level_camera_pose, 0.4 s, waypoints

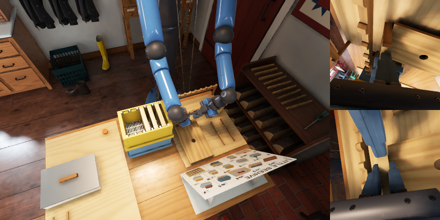R 162 823 486, 40 84 37, 33 24 -91, 20. L 204 802 496, -53 85 0, 34 22 -92, 0. Base. Camera 921, 3 83 55, 100 -4 0
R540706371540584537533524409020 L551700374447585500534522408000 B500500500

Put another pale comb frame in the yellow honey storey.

R540706371540584537533524409000 L553697374447585501534522408000
